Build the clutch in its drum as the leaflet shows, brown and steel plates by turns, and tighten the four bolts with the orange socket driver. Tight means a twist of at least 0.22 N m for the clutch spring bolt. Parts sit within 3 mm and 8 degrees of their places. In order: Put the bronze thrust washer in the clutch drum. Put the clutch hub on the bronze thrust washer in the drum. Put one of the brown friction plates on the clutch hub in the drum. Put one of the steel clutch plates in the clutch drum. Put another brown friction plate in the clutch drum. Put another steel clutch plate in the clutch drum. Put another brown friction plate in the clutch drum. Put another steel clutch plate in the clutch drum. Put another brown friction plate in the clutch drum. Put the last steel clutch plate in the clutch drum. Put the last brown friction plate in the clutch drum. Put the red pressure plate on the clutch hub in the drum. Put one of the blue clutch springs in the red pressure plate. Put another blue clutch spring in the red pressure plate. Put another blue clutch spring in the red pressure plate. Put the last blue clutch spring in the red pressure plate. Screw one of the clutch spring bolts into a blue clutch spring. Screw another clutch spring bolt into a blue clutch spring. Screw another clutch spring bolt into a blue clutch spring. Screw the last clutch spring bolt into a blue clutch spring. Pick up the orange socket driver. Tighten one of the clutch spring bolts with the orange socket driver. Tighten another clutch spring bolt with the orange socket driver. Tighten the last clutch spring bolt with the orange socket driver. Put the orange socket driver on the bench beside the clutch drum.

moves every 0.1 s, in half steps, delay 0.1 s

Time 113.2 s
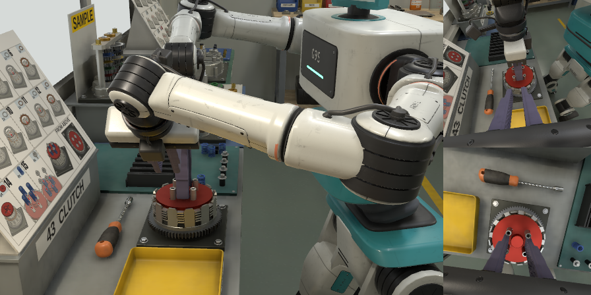C522 R481621484500600500504500600035e484546559 L477592453504571571600500495020e543556377

R501454507500500500492
R505452536e505468536
R508464564
R511480586
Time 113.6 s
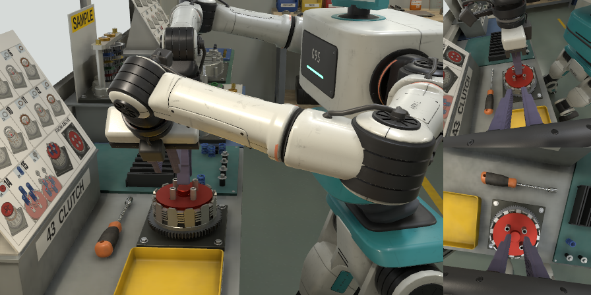C522 R481613487500600500504500600027e485541563 L477592453504571571600500495020e543556377

R512496596
R512510596
R513522594
R513534592
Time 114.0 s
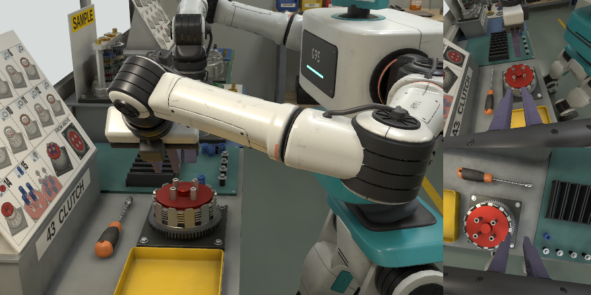C522 R484611507500600499504501600027e487540583 L477592453504571571600500495020e543556377

R512542587e528516581
R512548575e528518569
R507550557
R503548531
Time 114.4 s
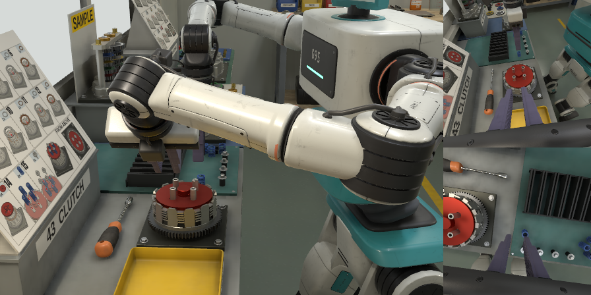C522 R487620526500600499504501600027e493545601 L477592453504571571600500495020e543556377

R502540511
R500522500
hold
R500500500
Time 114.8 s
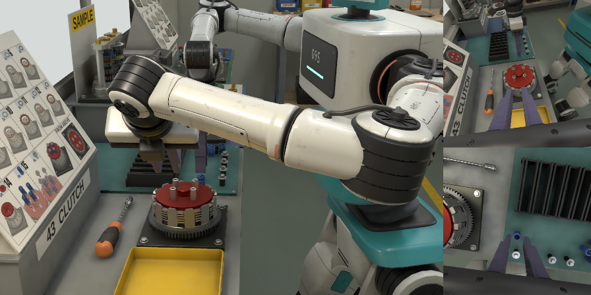C522 R488628530501600500504500600027e494549604 L477592453504571571600500495020e543556377

hold
R500502500
R500516500
R500530500
R500532500
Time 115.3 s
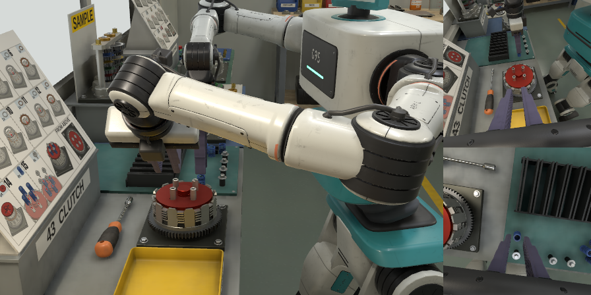C522 R488630530500600500504500600027e494550604 L477592453504571571600500495020e543556377

R500526500
R500516500
hold
hold
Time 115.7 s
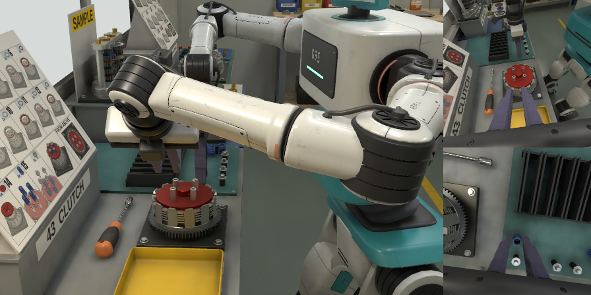C522 R488636530501600500504500600027e493553604 L477592453504571571600500495020e543556377

R500498500500500500486
hold
R500500500
hold
R500496500
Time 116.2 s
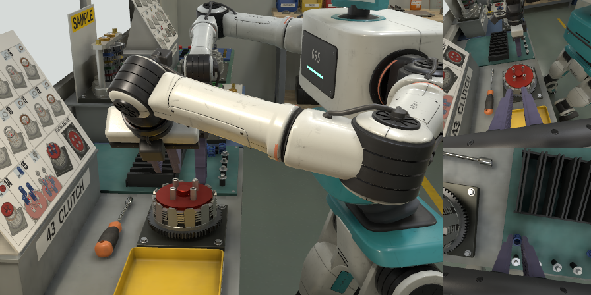C522 R488635530501600500504500600019e493553604 L477592453504571571600500495020e543556377

R500476500500500500494
R499452498
R494434484
R488424465
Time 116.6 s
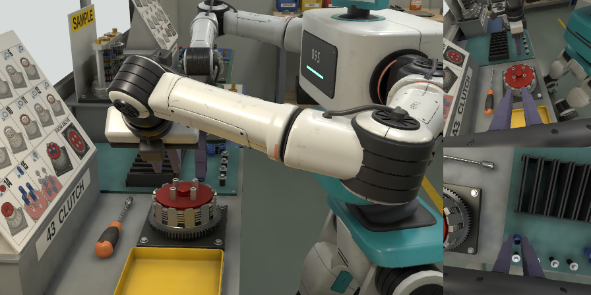C522 R487630530500600500504500600019e494551604 L477592453504571571600500495020e543556377

R481430445e481458448
R475442432
R473448426
R474452422
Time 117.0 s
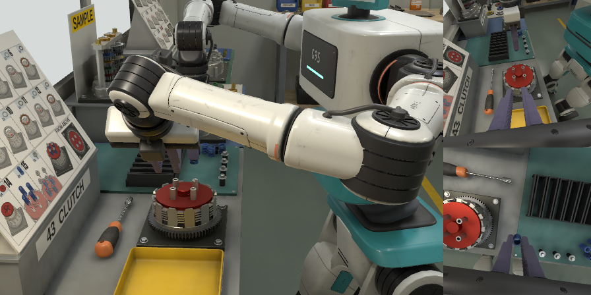C522 R483615519501600500504500600019e490543594 L477592453504571570600500495020e543556377

R478462416
R484474411
R487488406
R488498407
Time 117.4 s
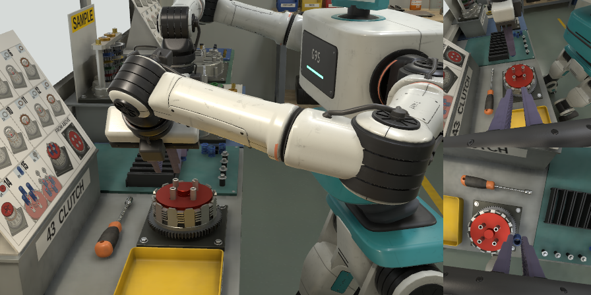C522 R478606501501600501504499600019e486539575 L477592453504571570600500495020e543556377

R490504413e502498416
R493510424
R495520454
R497530481
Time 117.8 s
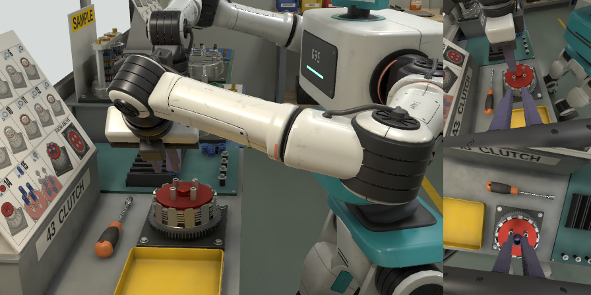C522 R476607482501600501504499600019e486539556 L477592453504571570600500495020e543556377

R497522497
hold
hold
hold
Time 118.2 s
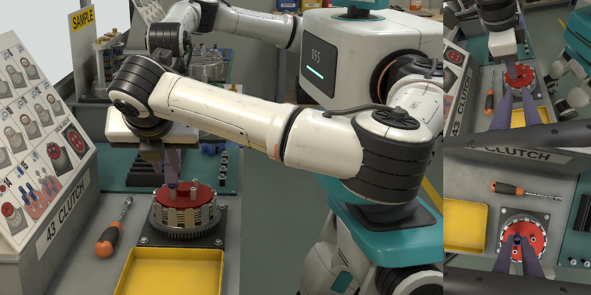C522 R476611479501600500504500600019e486541554 L477592453504571571600500495020e543556377

R498502501
R498506501
R501510502
R501512502
R500512500
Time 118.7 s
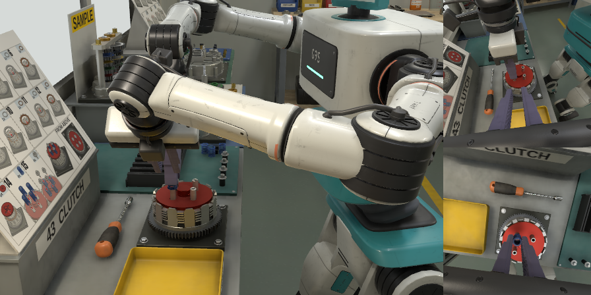C522 R476612480501600500504500600019e485542554 L477592453504571571600500495020e543556377

R500512500
R500512500
R500512500
R500510500
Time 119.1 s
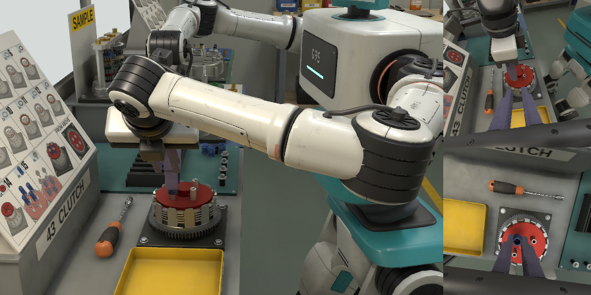C522 R476615480501600500504500600019e485543554 L477592453504571571600500495020e543556377

R500510500
R500512500
hold
hold
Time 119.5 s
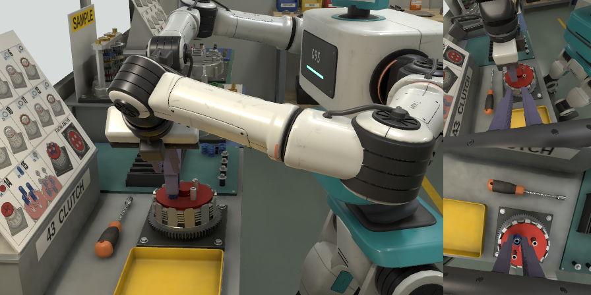C522 R476617480501600500504500600019e485544554 L477592453504571571600500495020e543556377

R500500500
hold
R500500500500500500510
R500500500500500500506
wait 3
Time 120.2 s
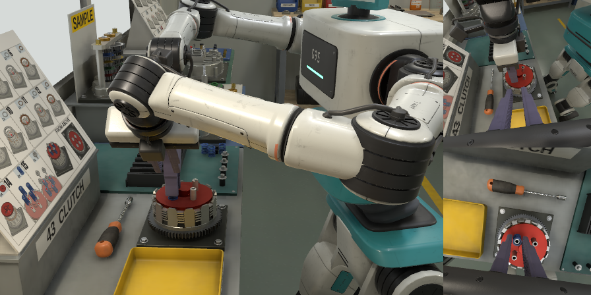C522 R476618480501600500504500600029e485544554 L477592453504571571600500495020e543556377

hold
R500500500500500500503
R501482504
R502456509500502500500
R509456537500510500500
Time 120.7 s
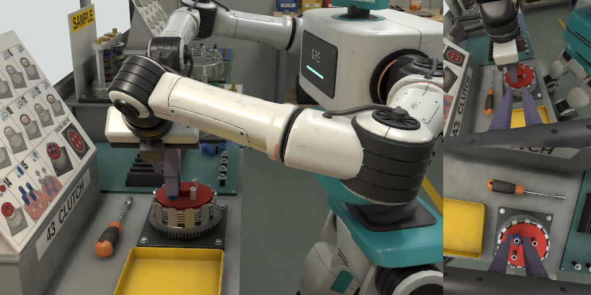C522 R476616480501600500504500600027e485544554 L477592453504571571600500495020e543556377

R520476575500518500500
R524492598500522500500
R524496604500522500500e510486603
R522502605502522499500
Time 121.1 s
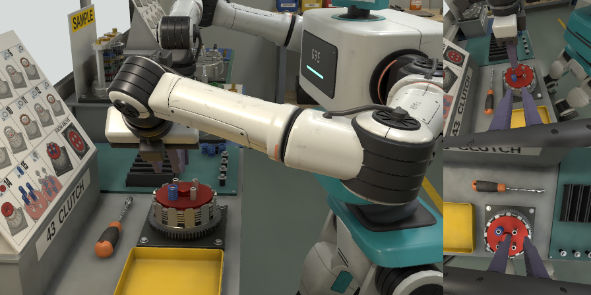C522 R480610494500600499516501599028e485540569 L477592453504571571600500495020e543556377

R518506606502520499500
R512510606502518499500
R510514606502518499500
R507516605502516499500e543514595
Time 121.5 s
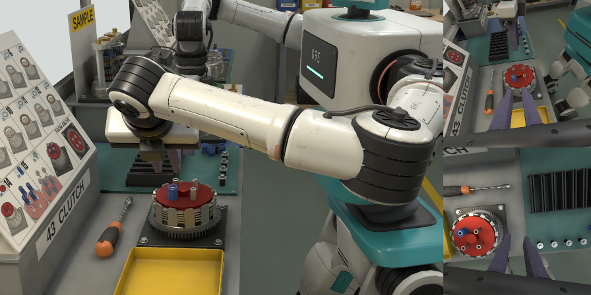C522 R484611517499600499531501595028e490539592 L477592453504571571600500495020e543556377

R505518607503516497500e550514591
R505516604502516499500e559518589
R505516604502516499500
R507516605502516499500
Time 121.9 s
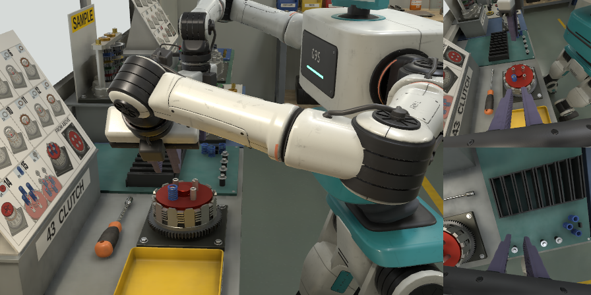C522 R485614540500600499543501591028e502543614 L477592453504571571600500495020e543556377

R507516605502516499500
R505516604503516500500
R505516604503514500500
R505522597502514499500
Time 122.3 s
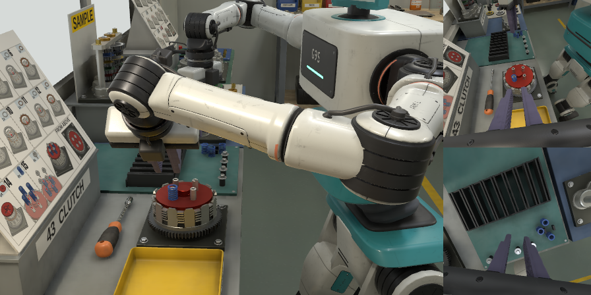C522 R487618563500600499553501585028e521551631 L477592453504571571600500495020e543556377

R504532587502514499500
R505538557
R501540523
R498530504501502502500
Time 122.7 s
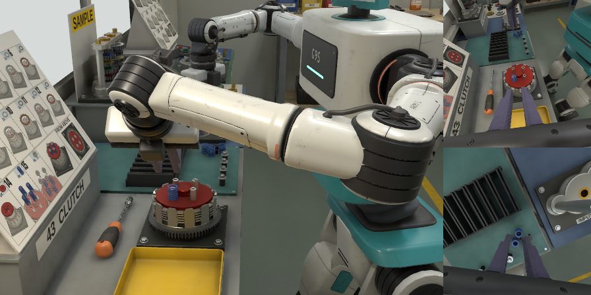C522 R488624581501600499561500580028e537557639 L477592453504571571600500495020e543556377

R499512498501502502500
hold
hold
hold
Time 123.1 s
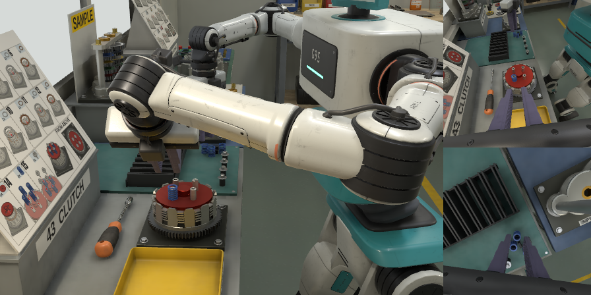C522 R488628582500600500561500579028e537557639 L477592453504571571600500495020e543556377

hold
R498516501
R498532501
R498534501
R500526500
